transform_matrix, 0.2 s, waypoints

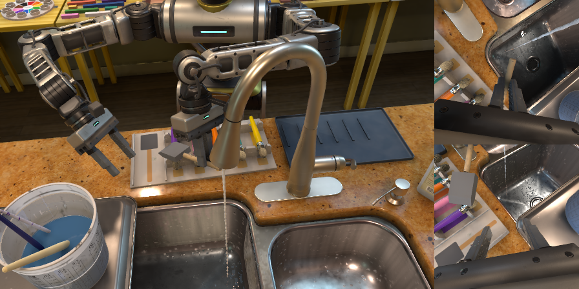R 497 -192 1008, 28 58 -77, 95 -28 13, 60. L 512 10 1041, 31 12 -94, 78 -60 18, 10. Base. Camera 1045 102 1626, -70 -8 -71, -8 100 -4
right matrix: 0.139 0.951 0.276 0.497 0.764 -0.280 0.582 -0.192 0.630 0.130 -0.765 1.008; gripper: 0.060
left matrix: 0.549 0.777 0.308 0.512 0.789 -0.604 0.116 0.010 0.276 0.179 -0.944 1.041; gripper: 0.010
base: 0.000 0.000 0.000

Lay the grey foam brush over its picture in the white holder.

right matrix: 0.364 0.907 0.210 0.466 0.784 -0.421 0.456 -0.310 0.502 -0.001 -0.865 1.028
left matrix: 0.953 0.297 0.061 0.453 0.302 -0.948 -0.104 -0.135 0.027 0.118 -0.993 1.001; gripper: 0.000
